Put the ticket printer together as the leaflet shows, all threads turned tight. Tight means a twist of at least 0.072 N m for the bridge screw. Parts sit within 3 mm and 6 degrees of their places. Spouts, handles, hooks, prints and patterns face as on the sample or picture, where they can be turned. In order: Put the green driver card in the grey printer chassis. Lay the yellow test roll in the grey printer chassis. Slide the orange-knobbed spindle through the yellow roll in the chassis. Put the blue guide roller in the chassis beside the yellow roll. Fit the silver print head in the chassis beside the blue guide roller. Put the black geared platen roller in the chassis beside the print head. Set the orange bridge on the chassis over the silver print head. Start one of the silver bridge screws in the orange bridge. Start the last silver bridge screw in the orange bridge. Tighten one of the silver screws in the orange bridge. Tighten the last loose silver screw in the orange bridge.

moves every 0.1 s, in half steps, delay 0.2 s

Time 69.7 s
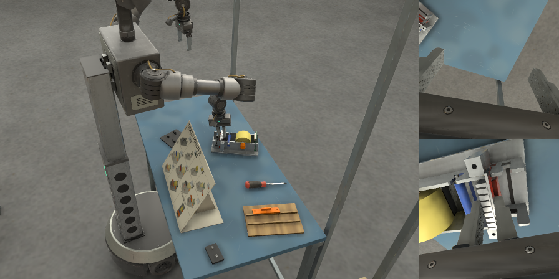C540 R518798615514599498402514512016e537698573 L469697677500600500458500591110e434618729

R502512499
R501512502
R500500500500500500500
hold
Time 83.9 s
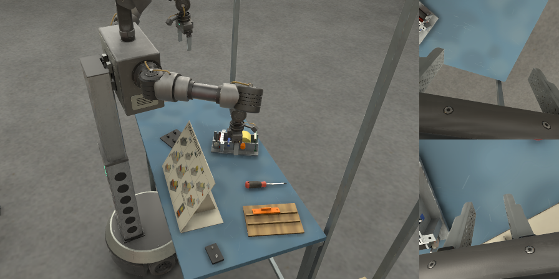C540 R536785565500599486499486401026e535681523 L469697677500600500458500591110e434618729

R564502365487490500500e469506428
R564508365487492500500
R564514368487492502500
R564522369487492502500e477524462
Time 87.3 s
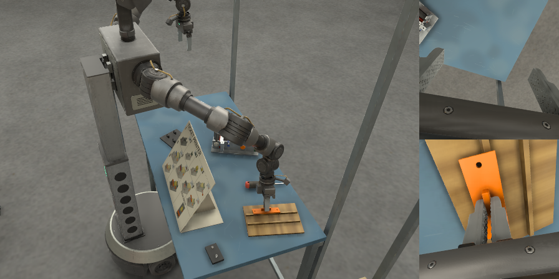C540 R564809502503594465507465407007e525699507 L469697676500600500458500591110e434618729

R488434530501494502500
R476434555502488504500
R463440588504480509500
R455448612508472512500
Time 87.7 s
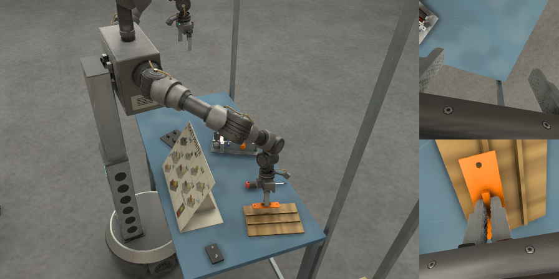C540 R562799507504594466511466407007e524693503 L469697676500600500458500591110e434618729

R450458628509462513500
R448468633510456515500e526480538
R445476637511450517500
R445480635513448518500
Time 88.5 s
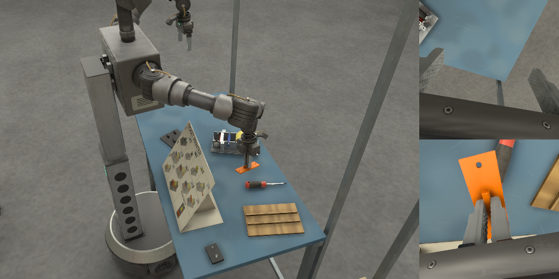C540 R543787555503598481566484427007e533686519 L469697676500600500458500591110e434618729

R445490637516444510500
R446492634515446508500
R446498634514448506500e518506607
R445506635512450505500
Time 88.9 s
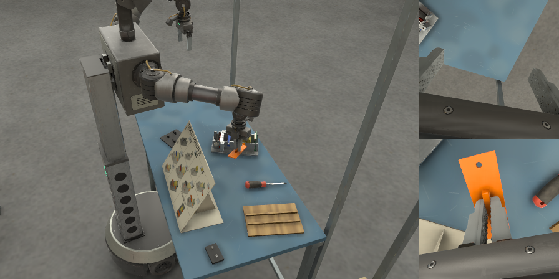C540 R533785581501600491589495455007e538686535 L469697677500600500458500591110e434618729

R447518631511458504500
R448530624510464502500
R460534598507476501500
R472532570504486500500
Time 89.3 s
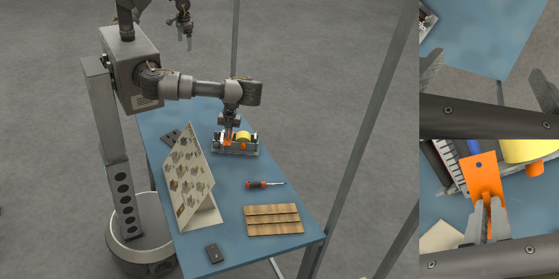C540 R523788606500600498598499482007e540690557 L469697677500600500458500591110e434617729

R487520536
hold
hold
R499500498
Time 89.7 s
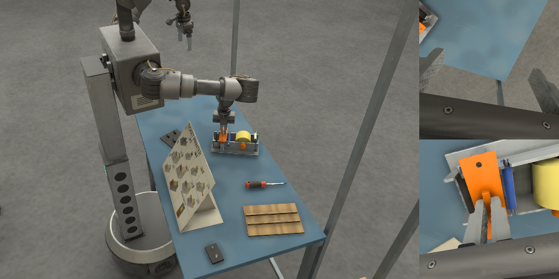C540 R519792616500600500599500488007e539694566 L469697677500600500458500591110e434617729

hold
hold
hold
R499504498
R499508498503500501500
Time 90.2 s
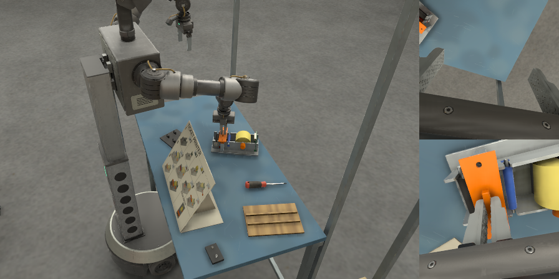C540 R519792615500600500599500488007e539694566 L469697677500600500458500591110e434618729

R499512498
R500512500
R500512500
R500510500
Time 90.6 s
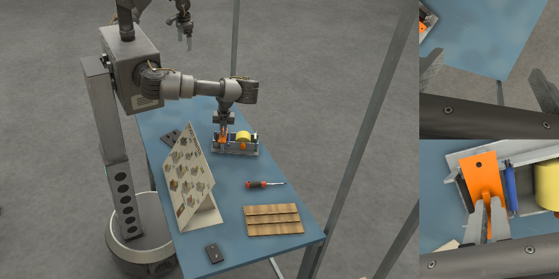C540 R519794615500600501599500488007e538696565 L469697677500600500458500591110e434618729

R500510500
R500498500
hold
hold
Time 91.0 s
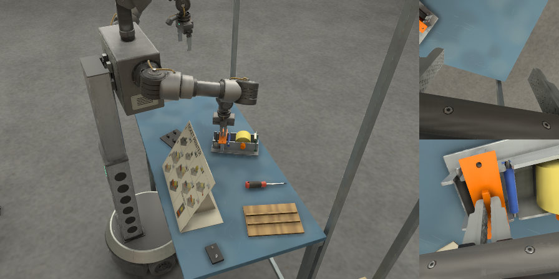C540 R519795615500600500599500488007e538697565 L469697677500600500458500591110e434617729

R500500500
hold
hold
R500500500500500500511
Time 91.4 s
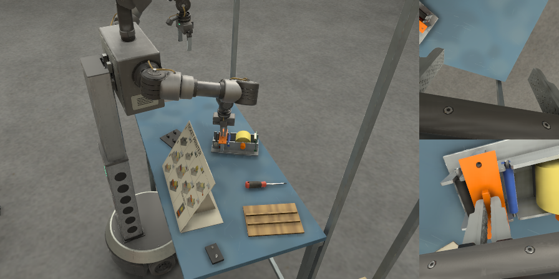C540 R519795615500600501599500488007e538697565 L469697676500600500458500591110e434618729

R500500500
hold
hold
R499494498
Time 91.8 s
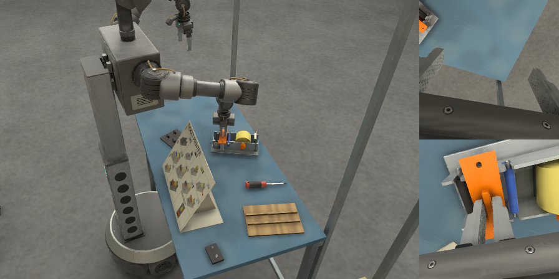C540 R519795615500600501599500488018e538697565 L469697677500600500458500591110e434617729

R499472498
R504450491
R520444472
R538450445500502500500
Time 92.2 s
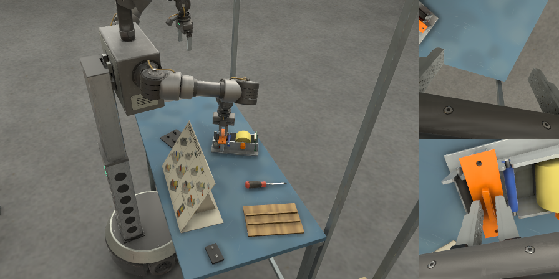C540 R519792615500600501599500488018e539694564 L469697677500600500458500591110e434617729

R559466412
R572478388500504500506
R567490370498506501500
R555496363500508500500e477480364
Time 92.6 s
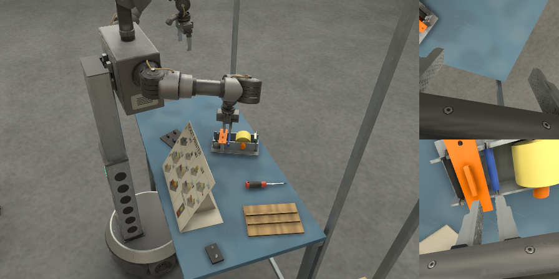C540 R527784603500600501599500487018e540687547 L469697677500600500458500591110e434618729

R537502359500508500500
R524504356499510498500
R513508355497510499500
R505512354498510501500
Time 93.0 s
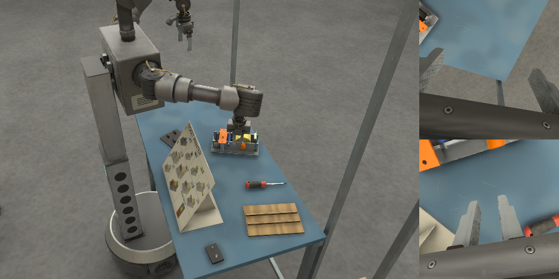C540 R537783577500600501598500482024e533684520 L469697676500600500458500591110e435617729

R498516353500510500500
R494516353500512500500
R489516353500512500500
R489516353500512500500
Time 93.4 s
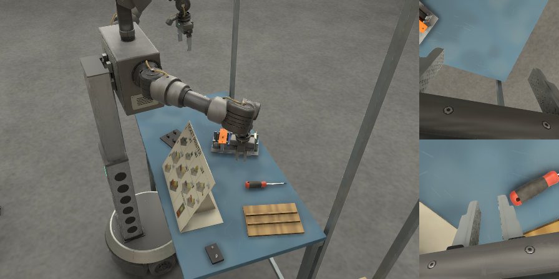C540 R538785549500600501597500476024e520685496 L469697676500600500458500591110e435617729

R492516354499510498500
R492516354497510499500
R492516354498510501500
R489516353498512501500
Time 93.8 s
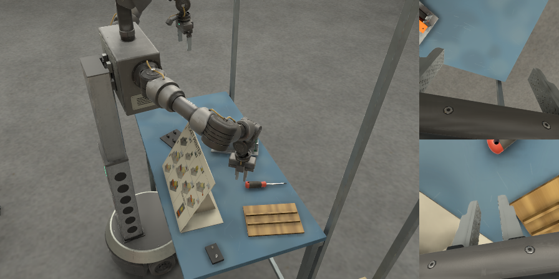C540 R536789521500600501595500469024e502685479 L469697676500600500458500591110e434617729

R486516355500512500500
R481516355499510498500
R473516357499510498500e437498469
R462516360499508498500e440502474
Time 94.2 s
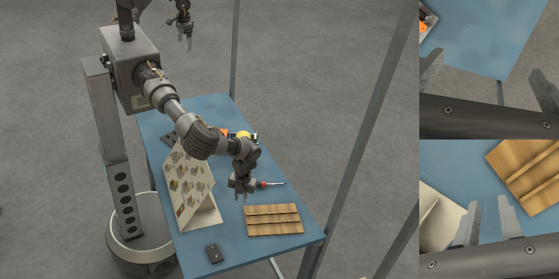C540 R533792493500600500592500462024e489684471 L469697676500600500458500591110e434617729

R448516365500508500500e441498476
R437516370500508500500e452490479
R424518379e459482485
R417516392497504499500e464474487
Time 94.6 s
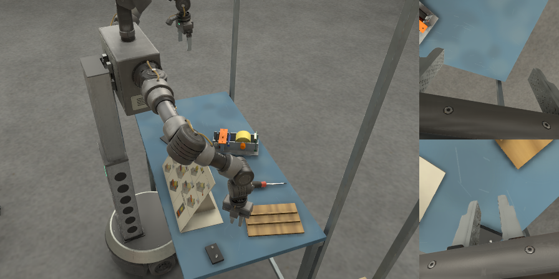C540 R525795467500600501590500457024e478684466 L469697676500600500458500591110e434617729

R427510416e473476491
R442506442e479484495
R470504472500502500500
hold
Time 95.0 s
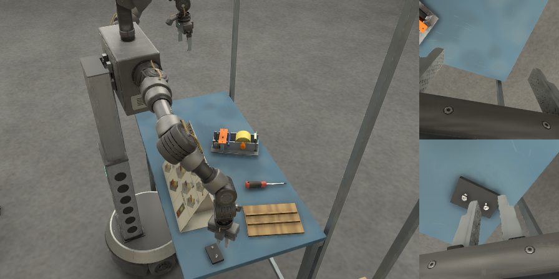C540 R511798447500600500589499454024e473680464 L469697676500600500458500591110e434617729

hold
hold
R500502500
R498516501
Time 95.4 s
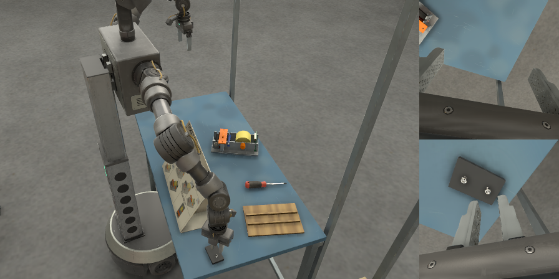C540 R508798445500600500589500454024e472680464 L469697676500600500458500591110e434618729

R498532501
R499542503e543514514
R502544504e547516517
R499538503e543518514
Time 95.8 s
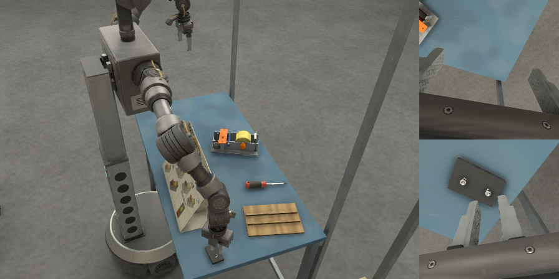C540 R508802445500600500589500454024e477682466 L469697676500600500458500591110e434617729

R499532503
R498518501
hold
hold
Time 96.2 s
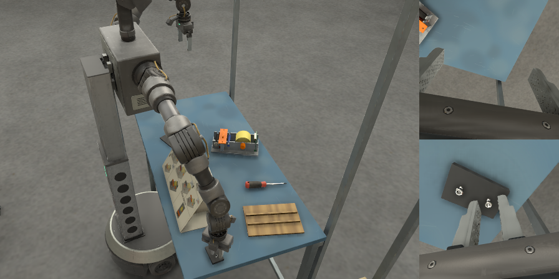C540 R508809446500600500589500454024e483685468 L469697676500600500458500591110e434618729

hold
R500500500500498500476
hold
hold
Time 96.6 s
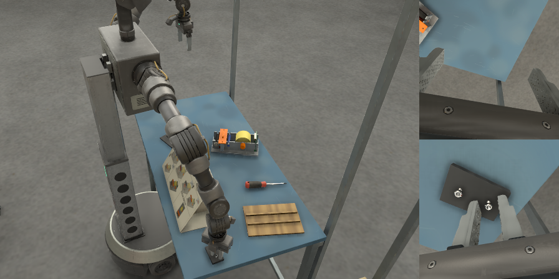C540 R508810446500600500589500454024e483685468 L469697676500600500458500591110e434617729

hold
hold
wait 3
R503478505
R511456513500498500500
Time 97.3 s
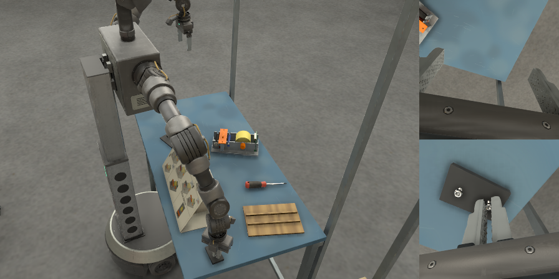C540 R508810445500600500589500454008e483685468 L469697676500600500458500591110e434617729

R534454537500494500500
R559468564500488500500
R580480594501480502500
R589482610501476502500
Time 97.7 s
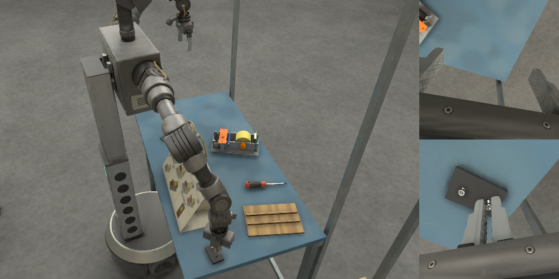C540 R512803450501600500590499457008e480681467 L469697676500600500458500591110e434617729

R581484623501468502500
R563482630500462500500
R543482635500454500500
R531480639500450500500
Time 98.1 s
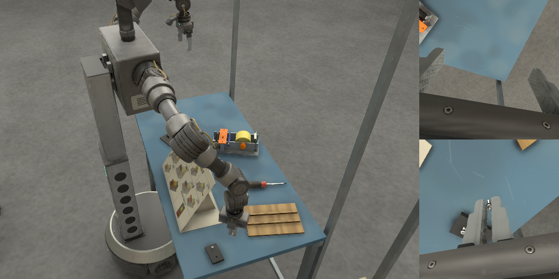C540 R528800470500600500596500473008e487684470 L470697676500600500458500591110e434617729

R522482643500448500500
R516482644500446500500
R512484644500444500500
R509484643501444502500
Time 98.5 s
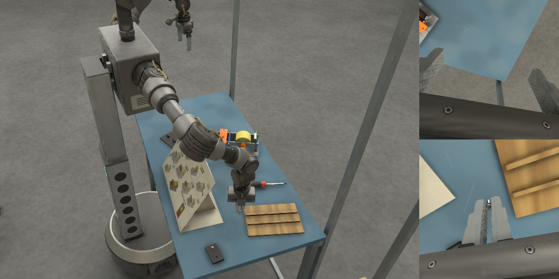C540 R534796497500600499600500506008e495687474 L469697676500600500458500591110e434617729

R509484643501444502500
R507482644500444500500e575520565
R507482644502444499500e580516579
R508482646500444500500e583514590
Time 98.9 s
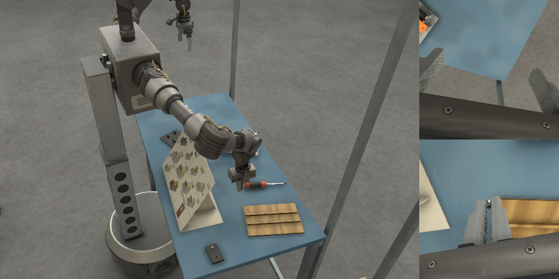C540 R536793524500600500591500542008e508692484 L469697676500600500458500591110e434617729

R505484645501444502500e580516598
R503486644500446500500e579510608
R491488643500448500500
R480490644500452500500e568500627
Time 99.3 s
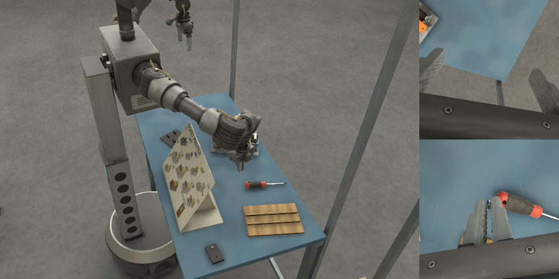C540 R537790552500600500569500572008e523694503 L469697677500600500458500591110e434618729

R466494642501456502500e560492633
R454498637500462500500e549496639
R438504627500470500500e538498638
R428508616500478500500e528496636
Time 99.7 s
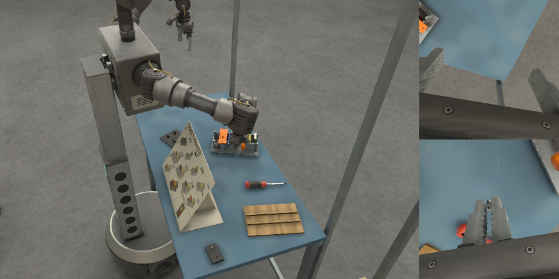C540 R533788579500600500543500590008e535694528 L469697676500600500458500591110e434617729

R432510592500486500500e516500617
R445508565500492500500
R468504534
R486502512503498501500
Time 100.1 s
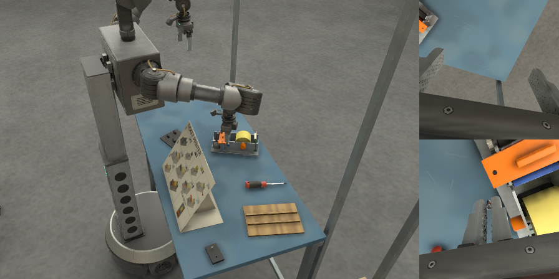C540 R521790600500600499530500595008e539694551 L469697677500600500458500591110e435617729

hold
hold
hold
R498502501
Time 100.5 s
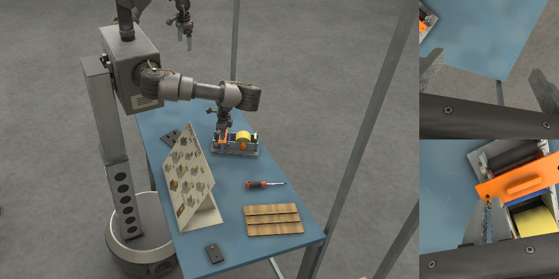C540 R518790603500600500529500596008e539695552 L469697676500600500458500591110e435617729

R496506500
R496510500
R496512497
R499512498
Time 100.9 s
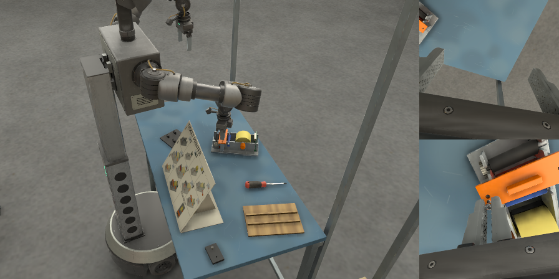C540 R518791603500600500529500596008e539696552 L469697677500600500458500591110e435617729

R499512498
R500512500
R498514501
R498514501
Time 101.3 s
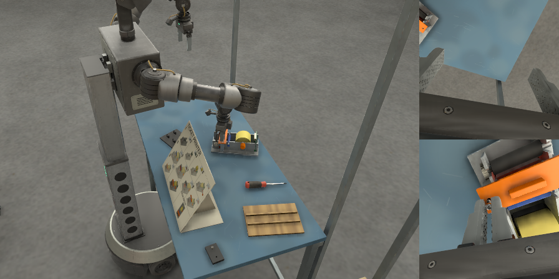C540 R518793603500600500529500596008e539698552 L469697676500600500458500591110e434617729

R500500500
hold
hold
hold
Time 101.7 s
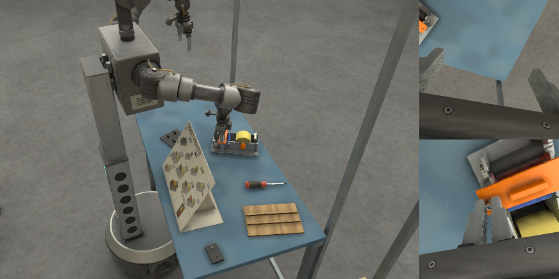C540 R517794603500600500529500596008e539698552 L469697676500600500458500591110e435618729

hold
hold
hold
R500502500
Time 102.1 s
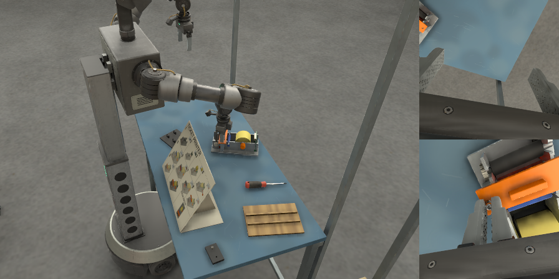C540 R518794603500600501529500596008e539698552 L469697677500600500458500591110e434617729

hold
R500504500
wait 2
R500504500498500501500
hold
R501502497
hold
R497504499
